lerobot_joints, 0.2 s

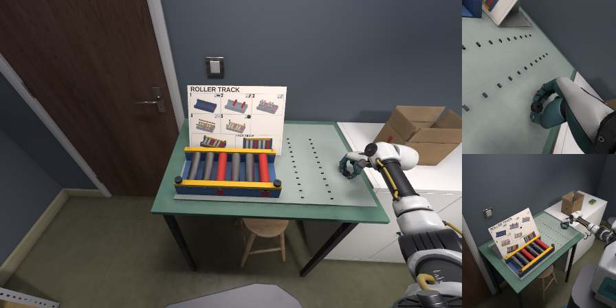R joints 19 49 65 59 -58 -23, 477 -595 27, 0 0 -100, 100 1 0, 22, tips 15 27 125, 24 64 125, 6 65 126, -10 40 66, -21 39 60. Torso joints 448. Base. Camera 71 -23 653, 69 -14 -71, -20 -98 0
{"j1.pos": 19.4, "j2.pos": 49.4, "j3.pos": 65.2, "j4.pos": 59.1, "j5.pos": -57.6, "j6.pos": -22.7, "grip.pos": 23, "thumb_x.pos": 15.1, "thumb_y.pos": 27.0, "thumb_z.pos": 125.0, "index_x.pos": 24.0, "index_y.pos": 64.0, "index_z.pos": 125.3, "middle_x.pos": 6.3, "middle_y.pos": 65.0, "middle_z.pos": 125.8, "ring_x.pos": -9.9, "ring_y.pos": 40.1, "ring_z.pos": 66.3, "little_x.pos": -21.1, "little_y.pos": 38.8, "little_z.pos": 59.9, "t1.pos": 448.0, "forward.pos": 0.0, "left.pos": 0.0, "turn_left.pos": 0.0}

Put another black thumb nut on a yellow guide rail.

{"j1.pos": 19.2, "j2.pos": 49.7, "j3.pos": 65.8, "j4.pos": 59.3, "j5.pos": -57.7, "j6.pos": -22.3, "grip.pos": 6, "thumb_x.pos": 16.1, "thumb_y.pos": 40.8, "thumb_z.pos": 121.0, "index_x.pos": 22.9, "index_y.pos": 59.4, "index_z.pos": 123.8, "middle_x.pos": 6.3, "middle_y.pos": 59.3, "middle_z.pos": 123.3, "ring_x.pos": -9.9, "ring_y.pos": 40.1, "ring_z.pos": 63.8, "little_x.pos": -21.1, "little_y.pos": 38.8, "little_z.pos": 57.9, "t1.pos": 448.0, "forward.pos": -0.2, "left.pos": 0.0, "turn_left.pos": 0.0}
